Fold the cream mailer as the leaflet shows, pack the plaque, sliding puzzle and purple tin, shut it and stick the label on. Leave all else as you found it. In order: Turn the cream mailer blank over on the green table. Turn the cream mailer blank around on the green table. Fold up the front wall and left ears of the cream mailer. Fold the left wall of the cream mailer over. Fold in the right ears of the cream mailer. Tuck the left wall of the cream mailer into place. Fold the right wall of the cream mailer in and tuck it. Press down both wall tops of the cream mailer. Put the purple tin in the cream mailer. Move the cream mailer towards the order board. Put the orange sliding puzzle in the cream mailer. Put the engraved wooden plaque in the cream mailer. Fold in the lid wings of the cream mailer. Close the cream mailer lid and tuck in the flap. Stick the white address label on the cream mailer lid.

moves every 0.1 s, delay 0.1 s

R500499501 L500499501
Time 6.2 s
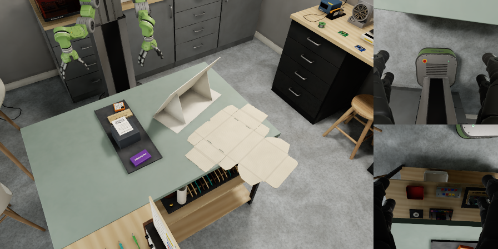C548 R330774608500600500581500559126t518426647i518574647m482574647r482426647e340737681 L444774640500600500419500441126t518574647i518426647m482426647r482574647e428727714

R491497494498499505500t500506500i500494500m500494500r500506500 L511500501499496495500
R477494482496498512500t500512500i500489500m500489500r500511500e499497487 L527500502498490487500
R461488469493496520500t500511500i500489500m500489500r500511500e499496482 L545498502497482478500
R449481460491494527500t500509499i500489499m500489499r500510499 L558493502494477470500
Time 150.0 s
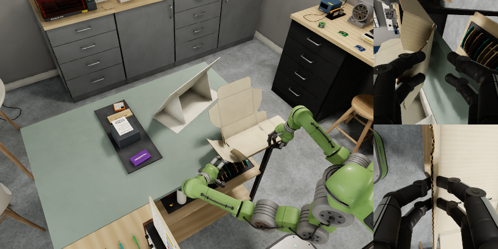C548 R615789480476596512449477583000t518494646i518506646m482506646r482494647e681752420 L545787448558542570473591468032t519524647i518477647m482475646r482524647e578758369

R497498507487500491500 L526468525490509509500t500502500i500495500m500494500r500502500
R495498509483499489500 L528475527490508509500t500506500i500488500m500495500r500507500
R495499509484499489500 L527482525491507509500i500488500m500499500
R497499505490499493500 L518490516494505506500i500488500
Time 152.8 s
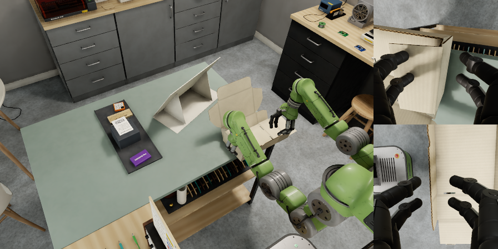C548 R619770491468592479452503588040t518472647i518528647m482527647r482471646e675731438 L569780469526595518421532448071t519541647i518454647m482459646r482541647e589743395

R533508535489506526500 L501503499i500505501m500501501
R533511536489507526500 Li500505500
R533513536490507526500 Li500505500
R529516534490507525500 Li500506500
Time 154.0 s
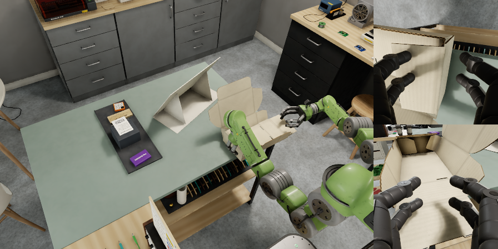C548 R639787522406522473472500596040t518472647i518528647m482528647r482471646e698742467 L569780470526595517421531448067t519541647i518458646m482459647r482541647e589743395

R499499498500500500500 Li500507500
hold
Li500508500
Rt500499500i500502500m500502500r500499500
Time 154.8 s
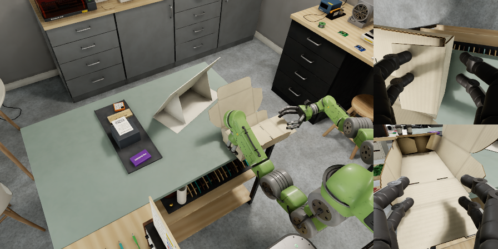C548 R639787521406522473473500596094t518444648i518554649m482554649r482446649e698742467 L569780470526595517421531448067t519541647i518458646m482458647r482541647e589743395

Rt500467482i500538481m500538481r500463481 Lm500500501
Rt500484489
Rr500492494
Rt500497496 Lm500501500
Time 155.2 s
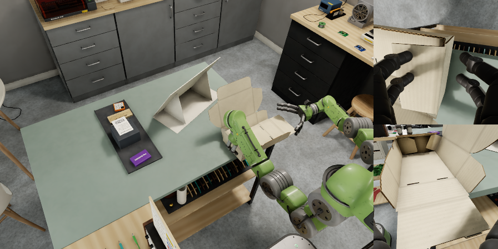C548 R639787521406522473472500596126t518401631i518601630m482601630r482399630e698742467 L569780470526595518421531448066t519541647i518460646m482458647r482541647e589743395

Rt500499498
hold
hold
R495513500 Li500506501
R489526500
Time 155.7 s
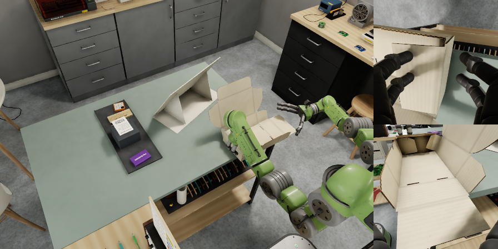C548 R639787521406522473472500596126t518399627i518602629m482602629r482398629e698742467 L569780470526595518421532448065t519541647i518460646m482458647r482541647e589743395

R478521492
R470507485
R471501490501499499500
R476499502501498500500 Li500505500
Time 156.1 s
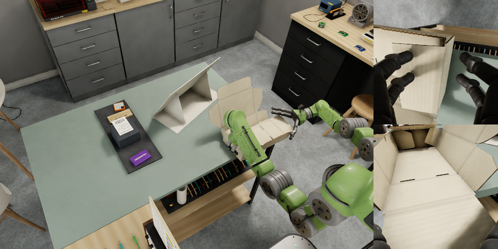C548 R631795519406522473472501596126t518399627i518602629m482602629r482398629e694746467 L569780470526595517421531448065t519541647i518460647m482459647r482541647e589743395

R477498506500496500500
R470499493500495500500t500501500e482499507
R466500480500494500500e482512489
R469501471500495499500e486521478
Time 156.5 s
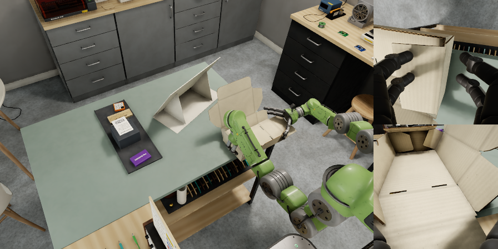C548 R620794520408522468467500594126t518398627i518602629m482602629r482398629e687742473 L569780470526595517421531448065t519541647i518460647m482459647r482541647e589743395

R476501470500495499500t501501500e489518478 Li500499501e500505501
R483503475499496499500t501500500i500497503 Li500495502
R488505484498496499500i500496504 Li500492502
Ri500494506 Li500491502
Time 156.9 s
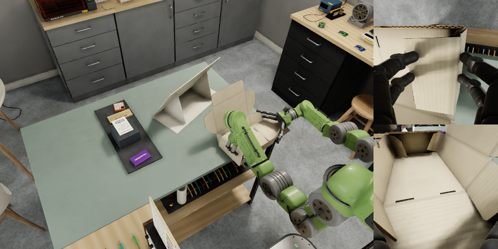C548 R610793511410523464462497593126t519400627i518607625m482602629r482398629e683750465 L569780469526595517420531448058t519542647i518468646m482459647r482543647e589744395

R497505493i500491507 Li500492500r500496500
Ri500489509 Lt500498500i500493500r500495500
Rt499500500i500488510 Lt500499500i500498500r500498500
R498505492i500489508 Lt500495499i500510499m500507499r500493500
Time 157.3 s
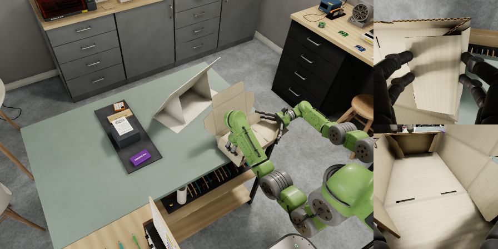C548 R609793511410522463461497592126t519399627i518606626m482602629r482398629e683750464 L569780469525595517420530447068t519543647i518459647m482459647r482545646e589744395

Lt500493499i500514498m500510499r500490500
Ri500490507
Ri500495503m500497502r500503502 Li500507500r500489500
R500506491i500499500m500491505r500509505 Lt500492499i500503500m500511498r500487499
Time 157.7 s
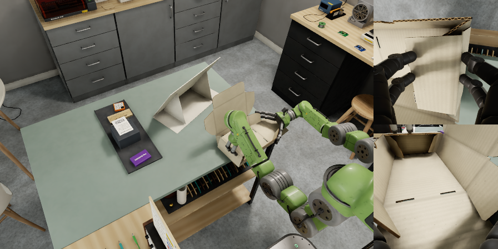C548 R609793511410522463462496592126t518399627i518602629m482602629r482398629e683750464 L569780469525595517420530447060t519543646i518466646m482460647r482545646e589744395

R502505491i500501499m500487508r500513508
R503505491m500487508r500513508 Lt500495500i500500501m500502500r500492500
R503504491t500501501i500498502m500495504r500505504 Lt500499500i500498500m500496501r500496500
R504504491t500503503i500493506m500499501r500501501 Lt500501500i500498500m500494501r500499500
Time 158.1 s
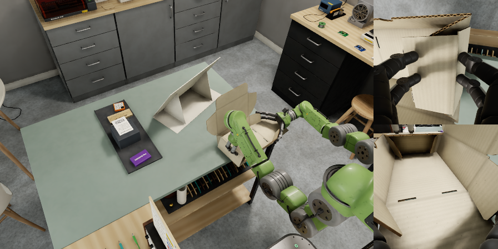C548 R610793510410522463462496592126t518399627i518602628m482591636r482410636e683751463 L569780469525595517421530447055t519538646i518468646m482470645r482541646e589744395

R504504492t500505504i500491507m500497501r500502501 Li500496500
R504504493i500489508m500496502 Lt499502500i500498500m500495500r500501500
R505504493t500501501 Li500498500
hold
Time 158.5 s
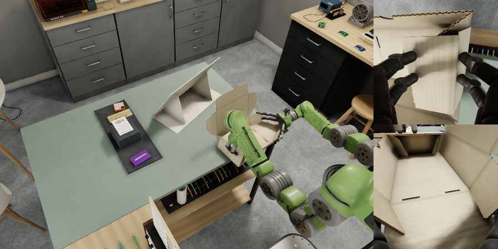C548 R611793509410523462461496592126t518403630i518602629m482589636r482413638e684752462 L569780469525595517421530447059t519540646i518465646m482464646r482542646e589744395

Rt500503502i500487509m500493504r500505503 Li500497501m500498501r500499501
Rt500505504i500492505r500506503 Lr500499501
Rt500506503i500494503m500494503
Rt500506504i500494502m500494503r500506503 Lm500499500r500499500
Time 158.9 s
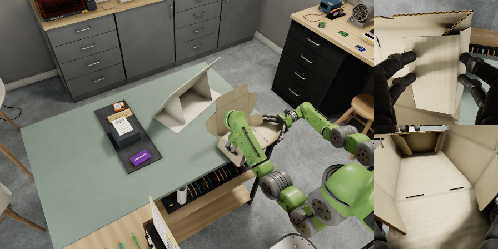C548 R612794508411523461460499592126t518405632i518591636m482584640r482416640e684752462 L569780470525595517421530447061t518542646i518464646m482461647r482544647e589744395

Rt500505503i500495502m500495503 Lt500500501
Li500499500
Rt500503502r500502501
Rt500504503i500497502m500498501r500502501
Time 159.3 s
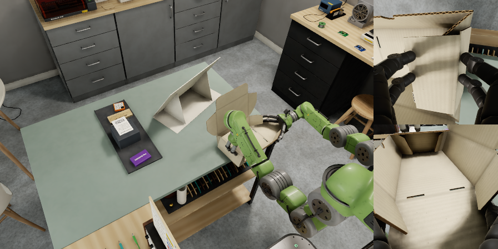C548 R612794508411523460459500591126t518410635i518587638m482578643r482422643e684752462 L569780470525595517420530448063t518542647i518464646m482460647r482544647e589744395

Rt500506504i500494503m500496502r500504502 Lt501498500i500501500m500502500r500497500
R499499498t500509507i500491506m500493504r500507504 Li500502500m500503500r500496500
Ri500493505m500493504r500507504 Lt500496500i500503500m500504500r500495500
Rt500507504i500496503m500496502 Lt500497500m500503500
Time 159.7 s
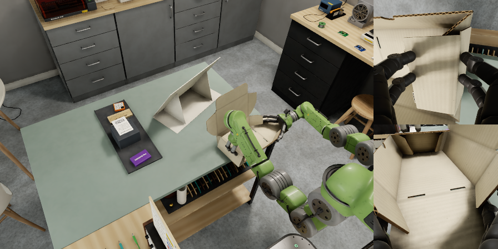C548 R612794508411523460459500591126t518412638i518584640m482573646r482425645e684751462 L569780470525595517420530448062t519542647i518464646m482461647r482544647e589744395

Rt501504502i500499501m500501500r500502501 Li500501500m500501500r500496500
R498500498m500503499r500499500 Lt500498500m500499500r500497500
Rm500504498r500498499
Rt500502501i500499500m500504498r500497499 Lt500499500i500499500
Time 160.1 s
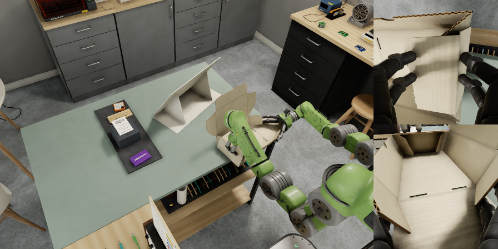C548 R612794507411523460458500591126t518414639i518584641m482573646r482426646e684751463 L569780470525595517420530448061t518542647i518465646m482462647r482544647e589744395

Rr500497499 Lr500498500
Ri500499500r500497499 L499495497502497498500t500493499i500507499m500507499r500489499
Rm500502500 L494483492505492494500
L490472488507489491500t500492499i500508499m500508499r500489499
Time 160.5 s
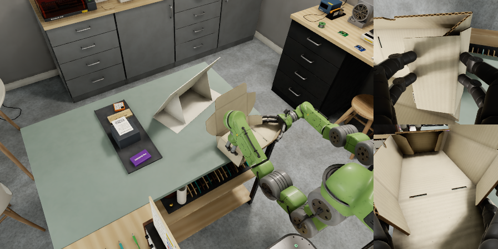C548 R612794508411522460459500591126t518413638i518585640m482576645r482423645e684751462 L568779469526595519423532446057t518540647i518467646m482464646r482542646e589744394

Rm500501500 L489468486507491491500t500492499i500507499m500508499r500490499
L490468488506495492500t500492499i500507499m500509499r500491499
Rt500501501 L493467491506498493500t500500501i500494502m500497501r500500501
Rr500499499 L498466496505499494500t500502501i500491502
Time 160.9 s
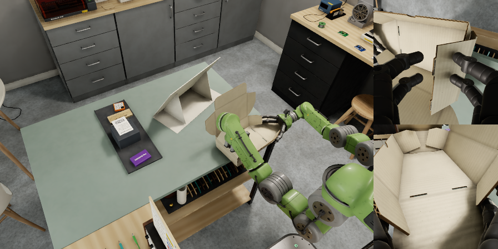C548 R612794507411523460459500591126t518414639i518585640m482578645r482423645e684752462 L564765465535588531434547441038t518530646i518476645m482474645r482529645e586739388

L503466500503500496500i500492501
L505474502502500498500
L504487501i500499500
hold
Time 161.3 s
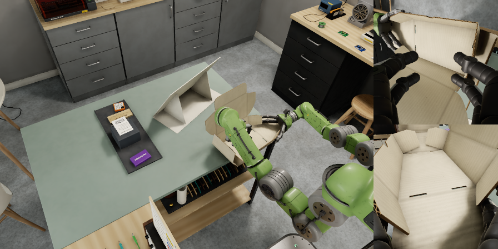C548 R612794507411523460459500591126t518414639i518585640m482578645r482422644e684752462 L565754465539585535437553443049t518533647i518467646m482468647r482533646e585732388

hold
R503499498500501500500 L500499498
R507498497500502500500 L502498500500501500500
R511499496500504500500 L515501512500505503500
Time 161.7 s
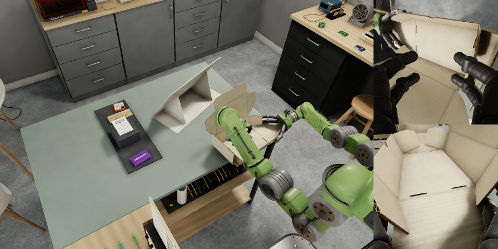C548 R612794507411523461460500592126t518414640i518585640m482578645r482422644e684752461 L565753465539585535437553443050t518533647i518467647m482467647r482533646e585731388

R514499497500505500500 L530505525500509506500
R517499497500506501500 L536512531499510509500
R517499498500506501500 L533519531498509513500
R514500497500505500500t500502501m500504497r500496498 L526529528497507517500
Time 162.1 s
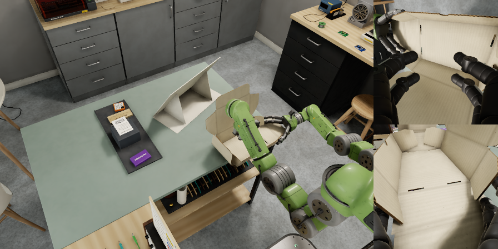C548 R618794506408523468467500595126t518415640i518584640m482578645r482422644e688757454 L577757475535589530425545451050t518533647i518467647m482467647r482533646e588733394

R511499498500503500500i500499501 L520533523497504518500
R506499498t500502501m500505497r500496498 L511523513499502513500
L503509504
L499501499
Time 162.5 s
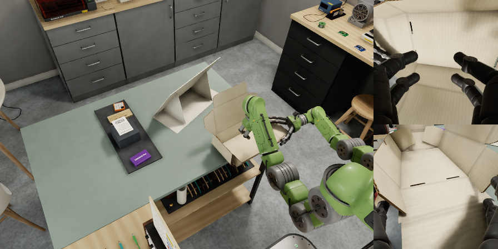C548 R622794506407523472471500596126t518417641i518583641m482582642r482418642e691760450 L583768484517595525415527455050t518533647i518467647m482467647r482533646e596739401

hold
hold
hold
L500499498
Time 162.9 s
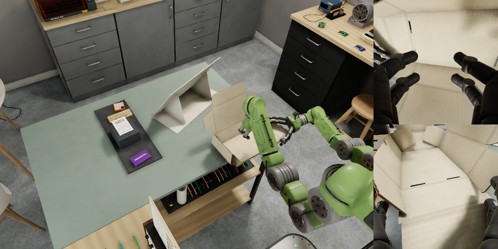C548 R622794506407523472471500596126t518417641i518583641m482583642r482418642e691760450 L583768484517595526415527455050t518533647i518467647m482467647r482533646e596740401

L499500497
hold
hold
hold
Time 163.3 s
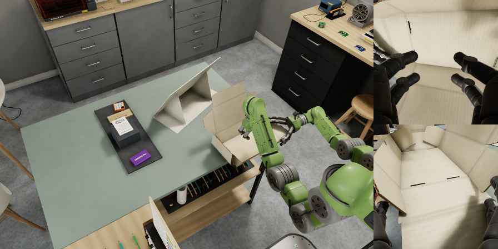C548 R622794506407522472471500596126t518417641i518583641m482583642r482418642e691760450 L583768483517595526415527455050t518533647i518467647m482467647r482533646e596740400

Rt500495497i500505496m500505496r500495496 L490510498496498505500
Rt500490492i500511492m500511492r500489492 L481522498491496510500
Rt500485488i500516489m500516489r500483489 L477528499489496513500
Rt500487489i500515490m500516490r500484490 L477529500490496513500
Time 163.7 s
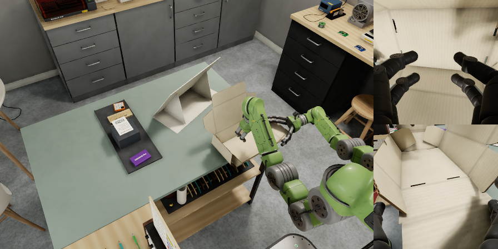C548 R622794506407523472471500596126t518410636i518589637m482589637r482411637e691760450 L577774483507598518415516450050t518533647i518467647m482467647r482533646e596741402

L482531501493497510500
L487533502496498506500
R498499500e499498502 L492535502498499503500e499517504
R495499502500499500500i500503498 L496535501
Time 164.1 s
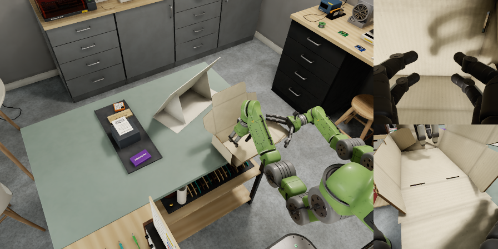C548 R622794506407523472471500596126t518400627i518600630m482603628r482398629e691760450 L570788484495599509416501446050t518533647i518467647m482467647r482533646e596744406

R493499504500497500500 L499528500
R493499504 L499519500
R494500504500498500500 L500515499
R494501504500498500500 L500516497
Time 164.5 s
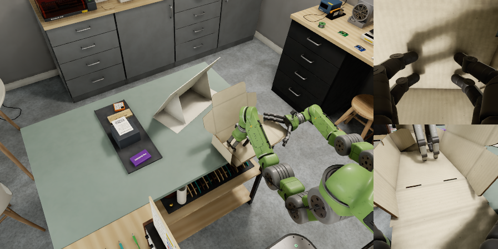C548 R619794508408522469468500595126t518400627i518603628m482603628r482397629e689757454 L569797485494599509416500446050t519533646i518467646m482467647r482533646e596749407

R493501505500497500500 L500517497
R492501505 L500517497
R494501504500499499500
R497501502 Li500499502
